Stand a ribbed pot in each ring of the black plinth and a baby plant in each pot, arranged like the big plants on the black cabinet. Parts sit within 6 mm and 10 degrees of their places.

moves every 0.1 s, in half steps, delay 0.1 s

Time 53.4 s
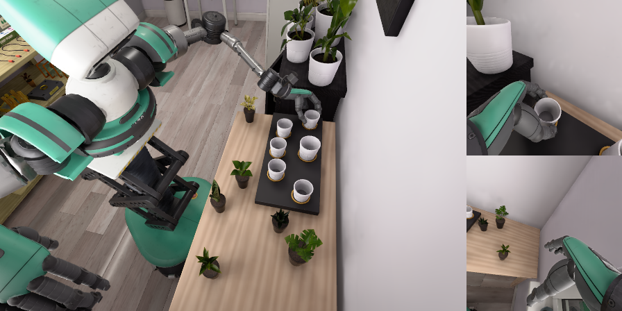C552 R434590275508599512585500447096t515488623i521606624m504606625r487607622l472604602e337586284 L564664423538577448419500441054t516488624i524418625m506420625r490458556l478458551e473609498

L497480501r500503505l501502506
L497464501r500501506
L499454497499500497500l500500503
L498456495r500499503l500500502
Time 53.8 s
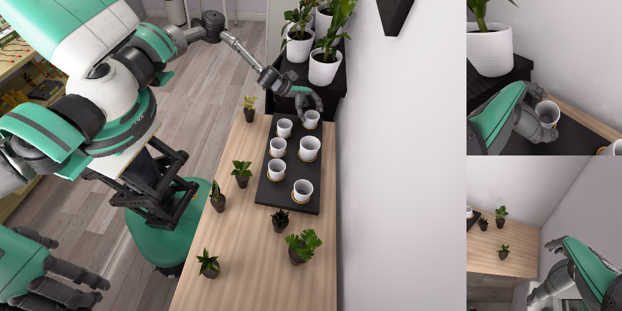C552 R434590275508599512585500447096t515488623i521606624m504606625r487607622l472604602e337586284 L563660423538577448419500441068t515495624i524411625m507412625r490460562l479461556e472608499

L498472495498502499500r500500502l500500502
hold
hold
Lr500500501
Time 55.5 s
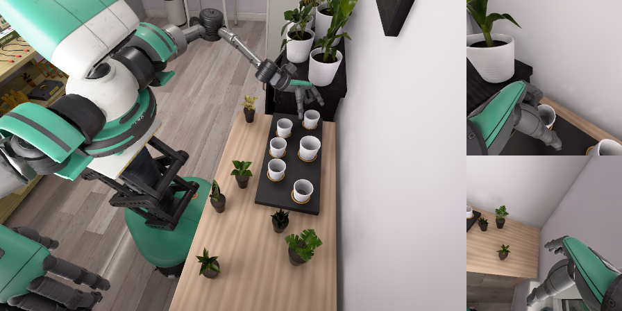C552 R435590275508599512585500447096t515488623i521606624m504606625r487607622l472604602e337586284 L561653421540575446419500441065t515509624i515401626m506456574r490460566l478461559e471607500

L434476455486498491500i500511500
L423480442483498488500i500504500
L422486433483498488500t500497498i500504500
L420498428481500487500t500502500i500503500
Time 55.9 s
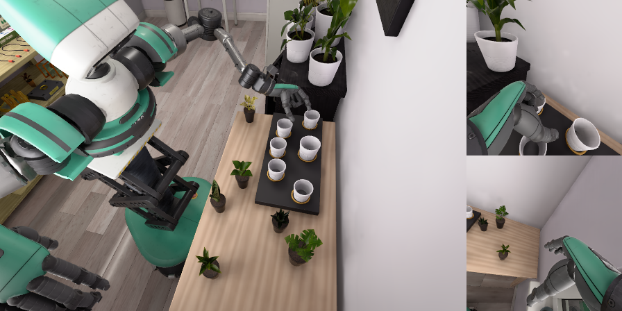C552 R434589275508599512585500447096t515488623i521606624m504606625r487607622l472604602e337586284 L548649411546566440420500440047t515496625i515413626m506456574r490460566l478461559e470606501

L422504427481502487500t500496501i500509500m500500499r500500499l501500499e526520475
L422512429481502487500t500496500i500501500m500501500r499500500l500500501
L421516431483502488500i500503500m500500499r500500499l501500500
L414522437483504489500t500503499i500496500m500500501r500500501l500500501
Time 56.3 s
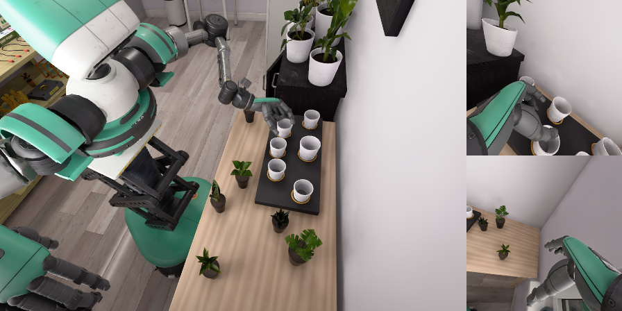C552 R434590275508599512585500447096t515488623i521606624m504606625r487607622l472604602e337587284 L532649396551553432420500440040t515492625i515418626m506457574r490460566l479461559e475611496

L412524443483504489500t500500499
L409526452484504490500t500499500
L405526457484506490500e496578464
L403528463486506491500e477592470
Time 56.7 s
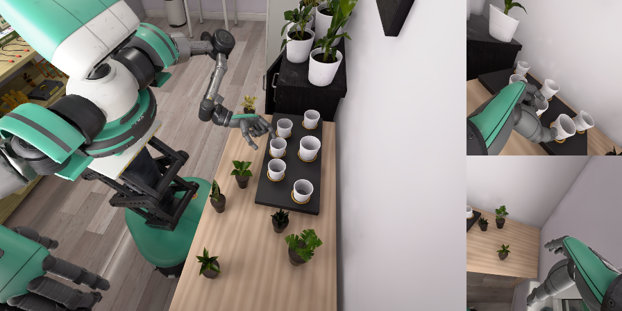C552 R434590275508599512585500447096t515488623i521606624m504606625r487607622l472604602e337587284 L513654384553541426418500442041t515492624i515415626m506457575r490460567l479461560e480622488

L403528467488506491500e463596474
L412526472490508492500e454586479
L424524475492508493500e452574485
L446520478493506495500e458556487
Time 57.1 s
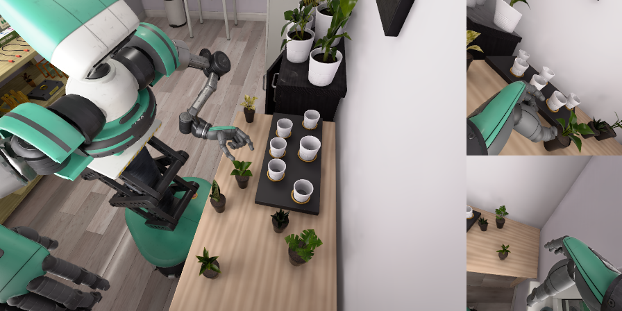C552 R434590275508599512585500447096t515488623i521606624m504606625r487607622l472604602e337586284 L494659378551532420416500446040t515491625i515415626m506457575r490460567l479461560e473640482

L466516481e465538490
L485510488498502499500e479520494
hold
hold
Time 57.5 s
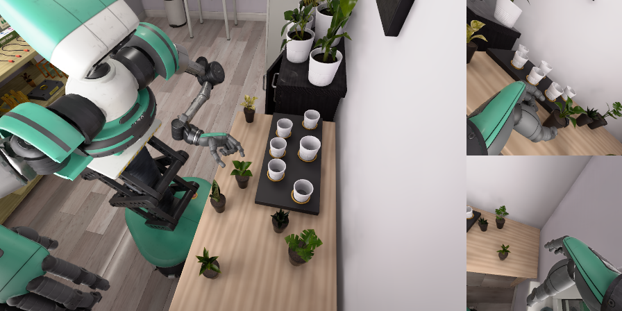C552 R434589275508599512585500447096t515488623i521606624m504606625r487607622l472604602e337586284 L488662374550530418415500448040t515491625i515415626m506457575r490460567l479461560e466649480

hold
L510504484
L518510468
L525514456
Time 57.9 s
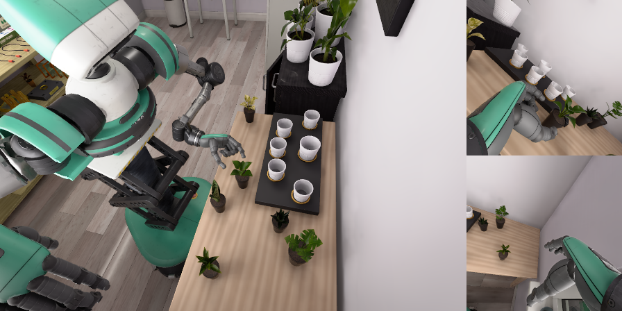C552 R434589275508599512585500447096t515488623i521606624m504606625r487607622l472604602e337586284 L489663372549529418414500448040t515491625i515415626m506457575r490460567l479461560e466650479

L527516455
L526514458e492526469
L520510467e489522477
L511506483
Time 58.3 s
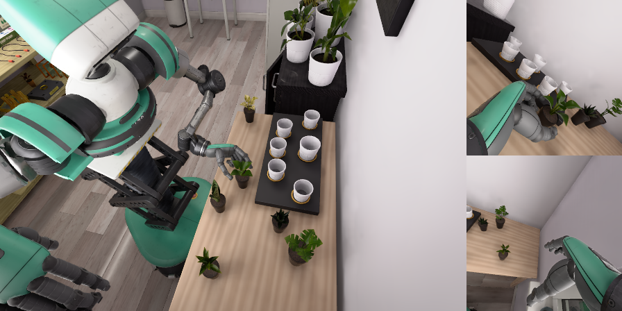C552 R434590275508599512585500447096t515488623i521606624m504606625r487607622l472604602e337586284 L494666363549529418414500448040t515491625i515415626m506457575r490460567l479461560e466654471

hold
hold
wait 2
L501502498t500498500i500502500
L501502496t500492500i500508500
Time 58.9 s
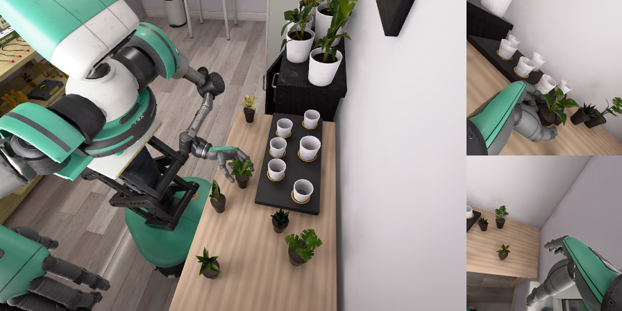C552 R434590275508599512585500447096t515488623i521606624m504606625r487607622l472604602e337586284 L495666362549530418414500448040t515491625i515415626m506457575r490460567l479461560e465656470

Lt500489500i500511500
Lt500489500i500511500
Lt500491500i500506500
L500498500t500500499i500503499m500500499r500500499
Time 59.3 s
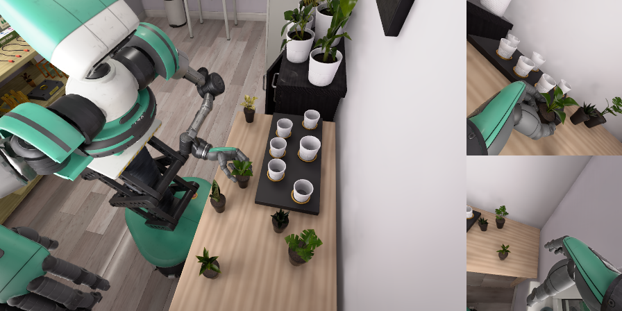C552 R434590275508599512585500447096t515488623i521606624m504606625r487607622l472604602e337586284 L495667361549530418414500448028t515483625i515424626m506457575r490460567l479461560e465656469

L500486500t500496499i501508499m500500497r500500497l500500498
L500468500
L504446501498496499500t501492499i501508499m500500497r500500497l501500497
L509430503498492499500t501491499m500500497r500500497e516498480
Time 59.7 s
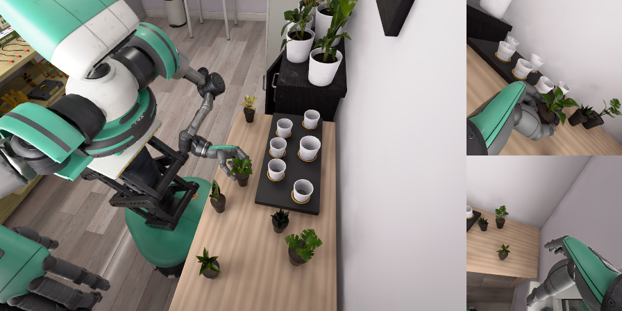C552 R434590275508599512585500447096t515488623i521606624m504606625r487607622l472604602e337586284 L495662361550530418414500448028t515484624i515425626m506456572r490460564l478461558e466656469

L527418508500486500500m500500497r500500497l501499498e518500473
L546418508500482500500t501492499i500508499m500500497r500500497l500500498e505508468
L566434511500480500500e505508470
L578454513500480500500m500500497r500500497l500500498e513498475
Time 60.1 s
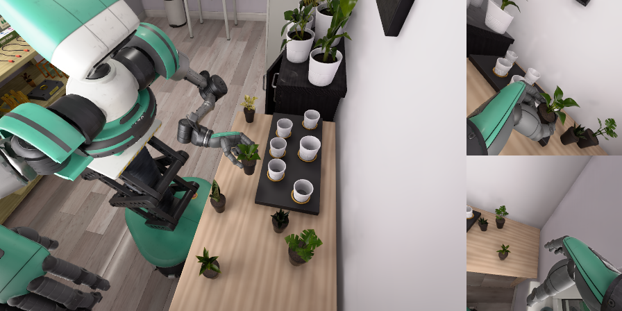C552 R434589275508599512585500447096t515488623i521606624m504606625r487607622l472604602e337586284 L503646363558529424420500440028t515483624i515425625m506456568r490460561l479460555e468657464

L583476513501482498500e519492483
L579492510501484498500e515490488
L563506508500486500500m500499498r500499499l500499499e511494493
L542510507498490499500
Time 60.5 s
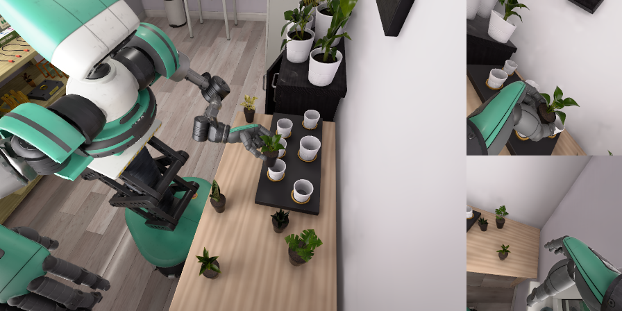C552 R435590275508599512585500447096t515488623i521606624m504606625r487607622l472604602e337586284 L520642365567529432428500430027t515483624i514425626m506456566r490460559l479460553e471656460

L520508503
Lr499499499l500499499
hold
hold
hold
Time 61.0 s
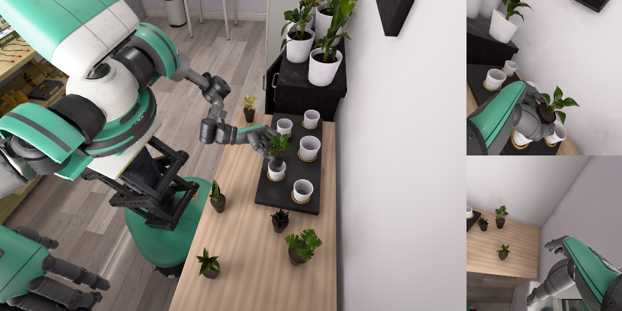C552 R434590275508599512585500447096t515488623i521606624m504606625r487607622l472604602e337586284 L523644366569529433430500428028t515483624i514425626m506455564r490458557l478458552e472655460

hold
L498500499
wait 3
L499514502
L501530503
L501540503
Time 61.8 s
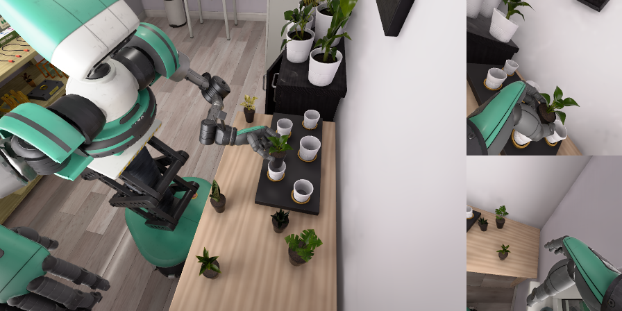C552 R434590275508599512585500447096t515488623i521606624m504606625r487607622l472604602e337586284 L523646366569529433430500428028t515483624i514425626m506455564r490458557l478458552e471655460

L502542501
L500542500e494502506
L500542500
L499534502
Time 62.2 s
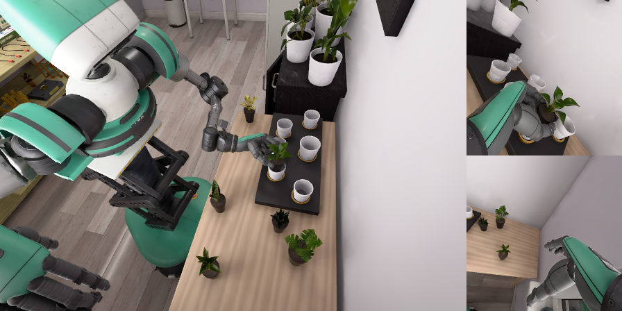C552 R434590275508599512585500447096t515488623i521606624m504606625r487607622l472604602e337586284 L524654366569529433430500428028t515483624i514425626m506455564r490458557l478458552e469657462

L499530502
L500516500
hold
L500500500501500503500t499493499r500499500
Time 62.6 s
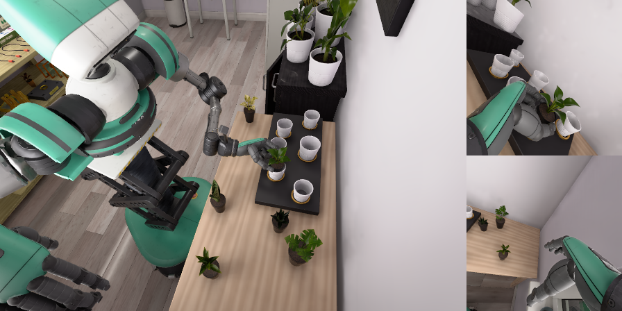C552 R434590275508599512585500447096t515488623i521606624m504606625r487607622l472604602e337586284 L524659366569528433430500428028t515483624i515425626m506455564r490458557l478458552e468657462

L500500500
hold
Lt500494499i501506499
L500500500t500498500i500502500
L500498500t500501500i500499500
Lt500501500i500498500
Lt500502500i500498500
Lt500502500i500498500
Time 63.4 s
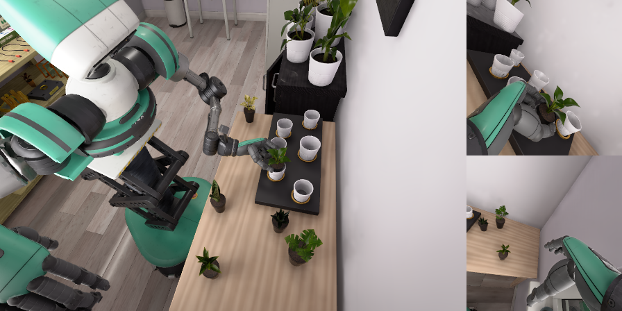C552 R434590275508599512585500447096t515488623i521606624m504606625r487607622l472604602e337586284 L523659366569530433430500428031t515485624i515423626m506455564r490458557l478458552e468657462

L499498502t500505500i500493500m500500502r500501501l500501501
L497498503t500506500i500492500m500501505r500502504l500502503
L494496506t500504500m500500506r500501504l500501503
L484492514m500500506l501501505
L476488525m500500505r500500502l501501504
